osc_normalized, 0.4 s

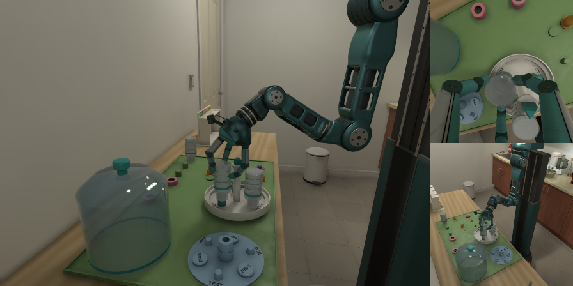R 459 93 137, 31 -1 -95, -78 -57 -25, 48, tips 0 -33 152, 28 16 152, -28 16 152. Base. Camera 383 749 421, 14 -94 -30, -99 -15 -1

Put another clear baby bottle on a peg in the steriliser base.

[0.002, 0.000, -0.114, 0.000, 0.000, 0.000, 0.55, 0.000, 0.000, 0.000, 0.000, 0.000, 0.000, 0.000, 0.000, 0.000, 0.000, 0.000, 0.000]
